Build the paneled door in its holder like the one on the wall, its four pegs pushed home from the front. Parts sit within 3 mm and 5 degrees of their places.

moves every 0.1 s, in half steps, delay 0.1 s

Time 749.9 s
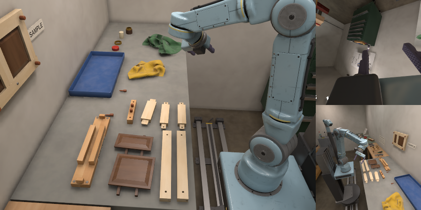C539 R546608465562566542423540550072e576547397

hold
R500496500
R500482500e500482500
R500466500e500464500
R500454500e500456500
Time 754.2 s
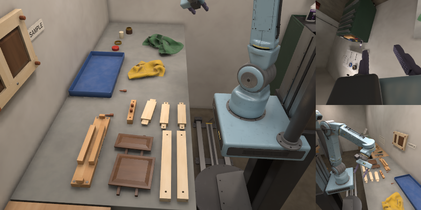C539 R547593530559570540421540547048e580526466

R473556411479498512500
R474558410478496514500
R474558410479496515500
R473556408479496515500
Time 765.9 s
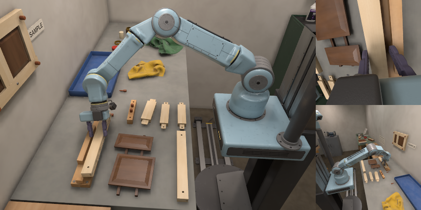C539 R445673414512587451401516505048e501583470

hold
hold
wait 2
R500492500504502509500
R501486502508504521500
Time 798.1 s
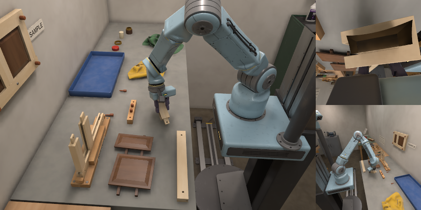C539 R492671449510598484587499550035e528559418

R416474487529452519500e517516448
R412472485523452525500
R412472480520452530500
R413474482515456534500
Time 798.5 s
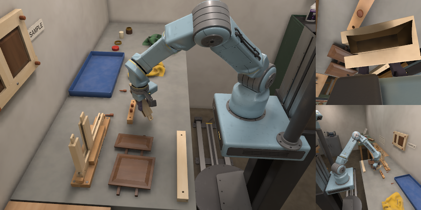C539 R474665445496600506564498577035e531561410

R413474482511456539500
R416474479509458543500
R422472480509462543500
R435478485509472536500
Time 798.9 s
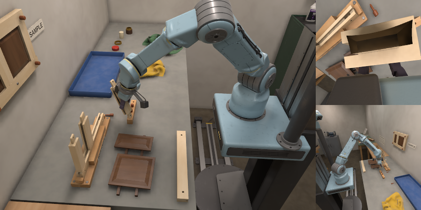C539 R455659440465593508535505593035e531556417

R453484490504480526500
R461486491504484522500e488482555
R465486493505486521500e485484568
R467492492507486520500e481486586
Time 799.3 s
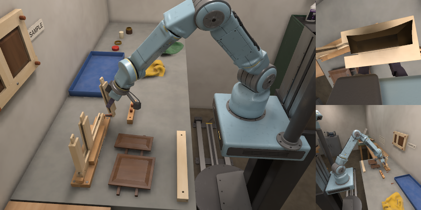C539 R445655438447584505520506598035e529553429

R469490495509486519500e477492591
R470490492507486517500e479498580
R475496493506488515500e479506560
R480510497507490513500
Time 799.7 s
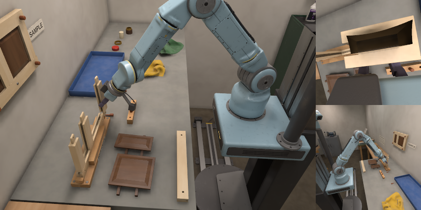C539 R439654437436576504509502600035e524552444

R489512498504492509500
hold
R501500502501500502500
R502500499
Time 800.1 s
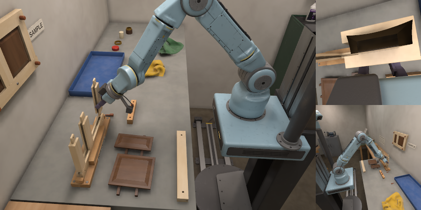C539 R437655437431573503505500600035e522554449

hold
hold
R501510504
R499516506
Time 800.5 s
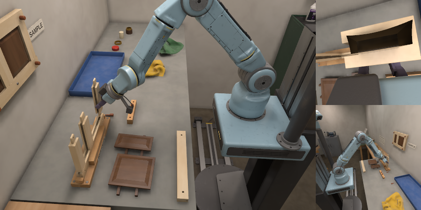C539 R437655436431573504505500600035e522554448

R494516505
R490512500
R494512499
R498512501
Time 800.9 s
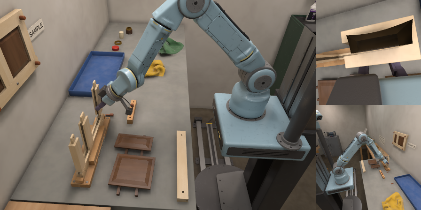C539 R435659437432573504505500600035e519557449

R500512500
R500514500
R501518502
R500522500
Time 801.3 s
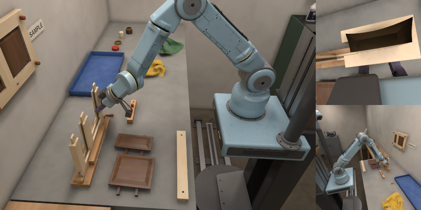C539 R436662437431573504505500600035e517559451

R500518500
hold
R500504500500500500500
hold
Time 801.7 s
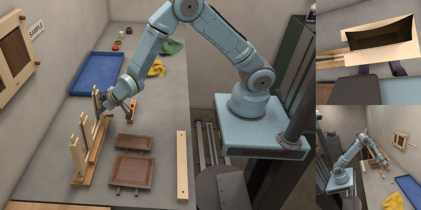C539 R436664437431572504505500600035e516560451

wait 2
R500506500500500500513
R503504498502498499500
R514498495509494499500
R529488492516486501500
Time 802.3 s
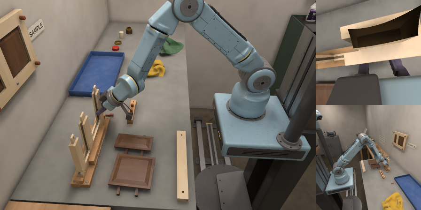C539 R436664437431572503505500600042e516560451

R548488485526478501500
R563498481534472500478
R573508472540466501500
R577516469542464499500e519490454
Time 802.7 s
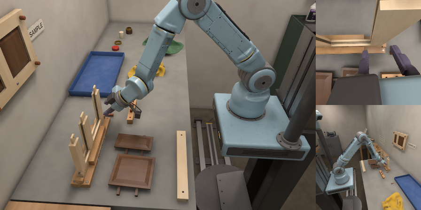C539 R448663433430571506486477596044e522555443

R577520466542464499500e517496448
R577522464543464501500e517502441
R577522464544464500500e517506435
R579522465544464500500
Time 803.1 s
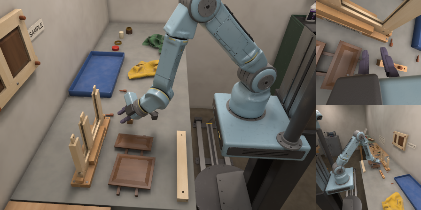C539 R464667426427568509462449577026e526554431

R580522464543464501500
R577520464543464501500
R576520465542464499500
R570520467539468499500
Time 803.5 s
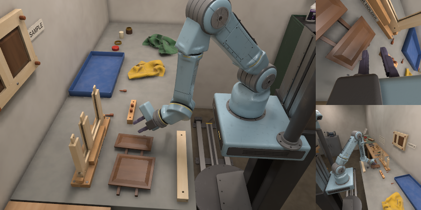C539 R482671418424564510445428543026e531557415

R556520474533472501500
R540520481528476502500
R516520491520484500500
R500520497514490499500
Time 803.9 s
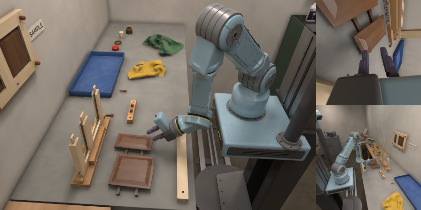C539 R492675413422562510440422516026e535561405

R494512499
hold
hold
R500516503e486514501
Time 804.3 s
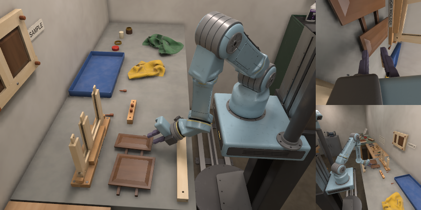C539 R492678413422561510439421508026e534564402

R501530504
R500532503
R500526500
R494518502
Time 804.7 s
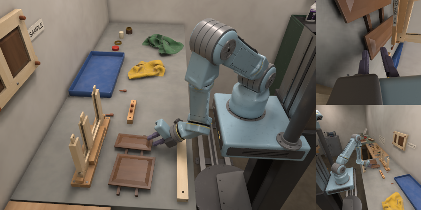C539 R492683414422561510439421508026e530571400

R487508502
R487502502
R487502502
R488496501
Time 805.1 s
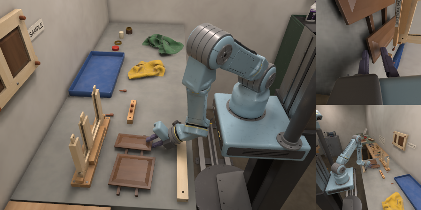C539 R490685414422561510439421508026e528571401

R493490500
R497486500
R500486500
hold
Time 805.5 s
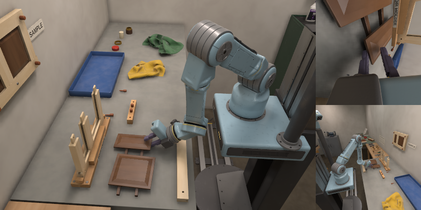C539 R489683414422561510439421508026e529569402

hold
R500500500502500499474
hold
hold
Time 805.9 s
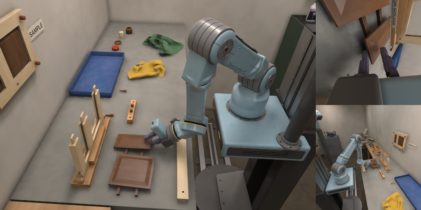C539 R489682414422562511439421508026e530568402

hold
hold
R500502500500500500500
hold
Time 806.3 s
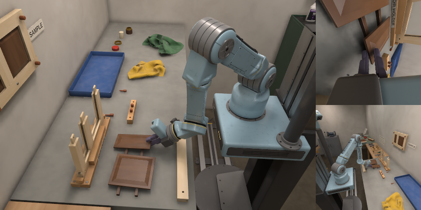C539 R489681414421561511440421507011e530568402

hold
R498486501
R492466503
R485450503
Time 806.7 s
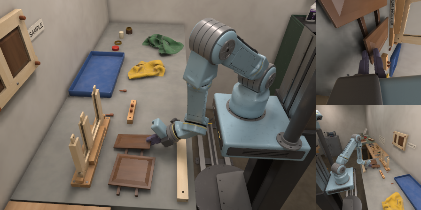C539 R488680414421560511441420507010e531567402

R482444503498500497500
R480434502492500496500e529432563
R478428501483500493500
R476424490467498489500
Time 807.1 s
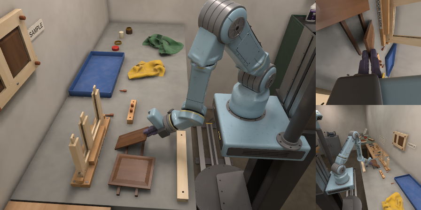C539 R484666414422562508439421511005e539551416

R478420476457496485500
R470414465459494481500
R461414459469492481500
R461426464485492483500
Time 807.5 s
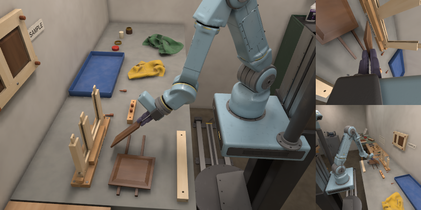C539 R479650410429569489431433528004e546540432

R469442471497494485500
R473448473498496487500
R476454478499496488500
R481462481503496490500
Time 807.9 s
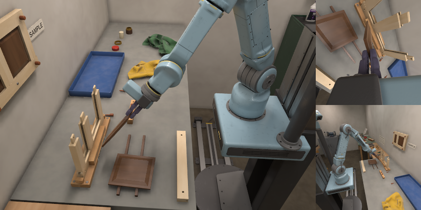C539 R471635402439577481422445529004e555536432

R485468483507496493500
R484470485507498493500
R483468487507498493500
R481464487507498490500e504508475
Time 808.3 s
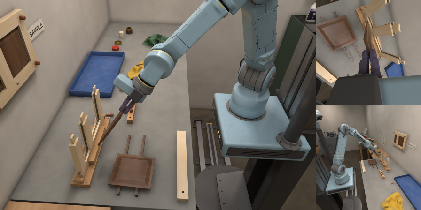C539 R467628399445581483417449524004e560537423

R474448477512496486500e495510476
R463432470519494481500e482516479
R460426469523496481500e468520483
R463428473523496481500e456524487
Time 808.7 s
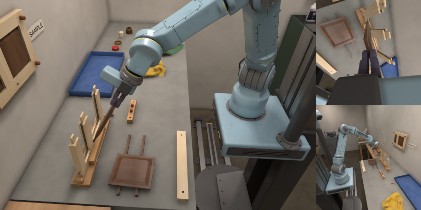C539 R461616393455589490411457515004e556540418

R464434474519498481500e450532482
R465440476517498483500
R466448477515498484500
R466454480513498483500
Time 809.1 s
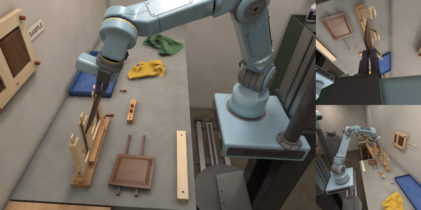C539 R454603388466594501406466509004e548546415

R459476488509500486500
R452492498508500487500
R457502502505500489500
R466504500503500493500
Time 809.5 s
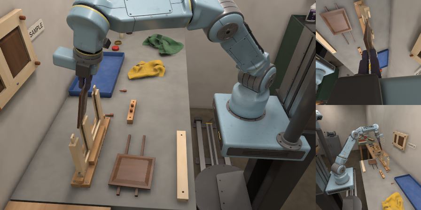C539 R444598386478597510403478505004e529562411

R480502500500500497500
hold
hold
R502500499500500500500
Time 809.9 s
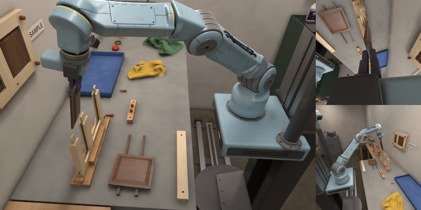C539 R440598386480598510402480505004e524567412

hold
R500500500
R498504501498500497500
R494510502497498492500
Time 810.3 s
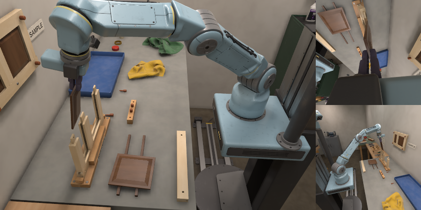C539 R440598386481598510402480505004e523567412

R491516501497498492500
R494516499498500494500
R498510497498500497500
R496508495498500497500
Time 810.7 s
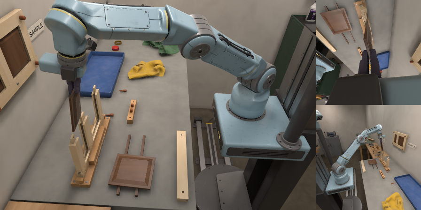C539 R439601386486599508401485505004e519572413

R496506501495500496500
R494506509492498496500
R492504513489498495500
R492504513488500494500
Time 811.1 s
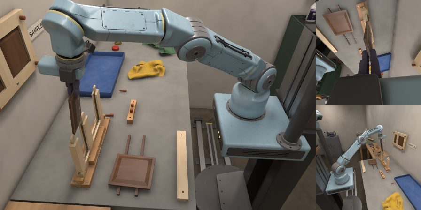C539 R438603387489599503401488504004e517573415

R494512509493500493500
R495522506496500495500
R496520501
hold
